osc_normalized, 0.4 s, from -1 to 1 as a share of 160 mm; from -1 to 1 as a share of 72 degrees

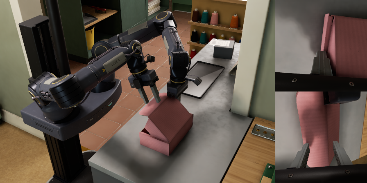R 470 -19 174, 41 0 -91, 91 0 41, 50. L 517 115 77, 1 -5 -100, 0 -100 5, 0. Base. Camera 1002 -900 888, -47 69 -55, 84 54 -4

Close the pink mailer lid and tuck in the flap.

[0.065, 0.002, -0.142, -0.001, -0.007, -0.012, 0.09, 0.000, 0.000, 0.000, 0.000, 0.000, 0.000, 1.00, 0.000, 0.000, 0.000]
